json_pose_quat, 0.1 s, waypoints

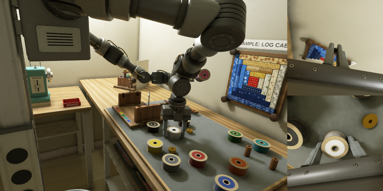R 434 -283 830, 0 0 -100, 87 -49 0, 65. L 777 -30 981, 87 -50 0, 17 30 94, 8. Base. Camera -32 -771 1206, 51 80 -31, 85 -52 4
{"right": {"position": [0.434, -0.283, 0.830], "rotation": [0.001, -0.863, -0.506, 0.001], "gripper": 0.065}, "left": {"position": [0.777, -0.030, 0.981], "rotation": [0.665, 0.542, 0.454, 0.241], "gripper": 0.008}, "base": [0.000, 0.000, 0.000]}

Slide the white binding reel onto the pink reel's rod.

{"right": {"position": [0.434, -0.283, 0.829], "rotation": [0.001, -0.863, -0.505, -0.004], "gripper": 0.043}, "left": {"position": [0.776, -0.029, 0.983], "rotation": [0.662, 0.547, 0.453, 0.240], "gripper": 0.000}}
